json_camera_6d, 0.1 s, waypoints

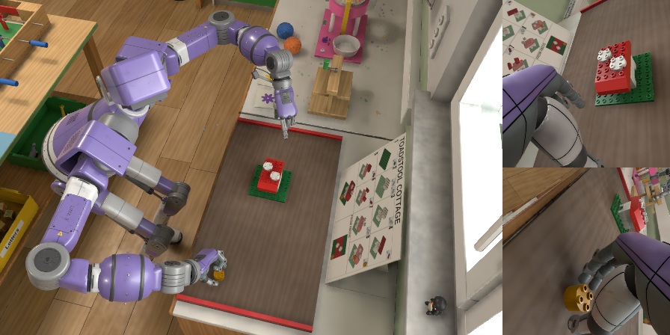R -99 315 1321, 46 61 65, 25 -79 56, 41, tips 15 18 124, 24 75 125, 6 75 125, -10 40 66. L 102 -143 1526, -1 58 81, -27 -78 56, 56, tips 15 2 125, 15 -95 126, 7 -43 74, -10 -40 66. Base. Camera 1290, 0 -58 -81
{"right": {"position": [-0.099, 0.315, 1.321], "rotation": [-0.852, 0.097, 0.515, 0.250, -0.788, 0.562], "gripper": 0.041, "thumb": [0.015, 0.018, 0.124], "index": [0.024, 0.075, 0.125], "middle": [0.006, 0.075, 0.125], "ring": [-0.010, 0.040, 0.066]}, "left": {"position": [0.102, -0.143, 1.526], "rotation": [-0.961, 0.219, -0.166, -0.275, -0.784, 0.557], "gripper": 0.056, "thumb": [0.015, 0.002, 0.125], "index": [0.015, -0.095, 0.126], "middle": [0.007, -0.043, 0.074], "ring": [-0.010, -0.040, 0.066]}, "base": [0.000, 0.000, 0.000]}

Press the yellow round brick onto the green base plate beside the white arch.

{"right": {"position": [-0.099, 0.317, 1.325], "rotation": [-0.855, 0.085, 0.512, 0.258, -0.786, 0.561], "gripper": 0.029, "thumb": [0.015, 0.024, 0.124], "index": [0.024, 0.068, 0.125], "middle": [0.006, 0.068, 0.125], "ring": [-0.010, 0.040, 0.066]}, "left": {"position": [0.102, -0.142, 1.526], "rotation": [-0.964, 0.212, -0.161, -0.266, -0.785, 0.560], "gripper": 0.056, "thumb": [0.016, 0.001, 0.125], "index": [0.015, -0.095, 0.126], "middle": [0.007, -0.043, 0.073], "ring": [-0.010, -0.040, 0.066]}, "base": [0.000, 0.000, 0.001]}
